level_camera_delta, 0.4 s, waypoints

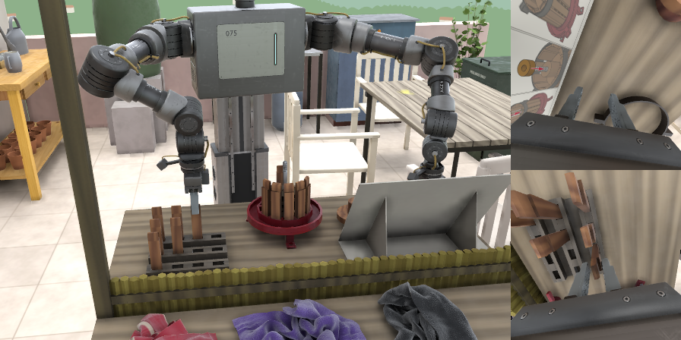R -184 671 1254, 0 100 1, -12 -1 99, 24. L 525 752 1367, 0 100 0, -34 0 94, 48. Base. Camera 802, -1 41 91, 100 2 0

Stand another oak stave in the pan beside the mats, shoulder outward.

R500500500500500500476 L500500500 B500500500
